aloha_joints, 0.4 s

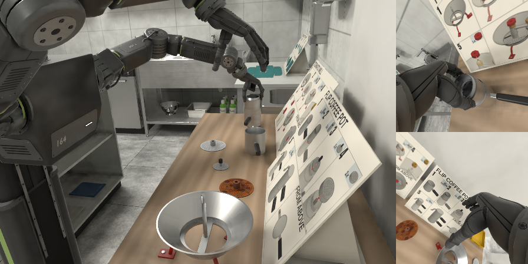R joints 128 15 -100 83 92 -81 68, 546 9 356, 0 0 -100, 100 0 0, 81, tips 13 -10 103, 18 89 104, 3 89 105, -11 90 102, -24 88 86. L joints -47 110 27 74 88 -41 35, 545 594 119, 0 1 -100, -87 -49 0, 58, tips 13 -4 105, 20 -74 106, 5 -74 105, -9 -36 47, -18 -35 43. Torso joints 705. Base. Camera 606 -607 461, -23 90 -38, 97 22 -6
[-0.812, 1.926, 0.469, 1.286, 1.544, -0.717, 0.610, 0.71, 0.013, -0.004, 0.105, 0.020, -0.074, 0.106, 0.005, -0.074, 0.105, -0.009, -0.036, 0.047, -0.018, -0.035, 0.043, 2.236, 0.263, -1.737, 1.456, 1.608, -1.413, 1.188, 1.00, 0.013, -0.010, 0.103, 0.018, 0.089, 0.104, 0.003, 0.089, 0.105, -0.011, 0.090, 0.102, -0.024, 0.088, 0.086, 0.705, 0.000, 0.000, 0.000]

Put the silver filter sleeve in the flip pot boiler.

[-0.877, 1.933, 0.460, 1.280, 1.538, -0.650, 0.640, 0.53, 0.014, -0.024, 0.104, 0.019, -0.064, 0.105, 0.005, -0.064, 0.104, -0.009, -0.036, 0.046, -0.018, -0.035, 0.043, 2.237, 0.264, -1.737, 1.458, 1.608, -1.413, 1.190, 1.00, 0.013, -0.010, 0.103, 0.018, 0.089, 0.104, 0.003, 0.089, 0.105, -0.011, 0.090, 0.102, -0.024, 0.088, 0.086, 0.705, 0.000, 0.000, 0.001]
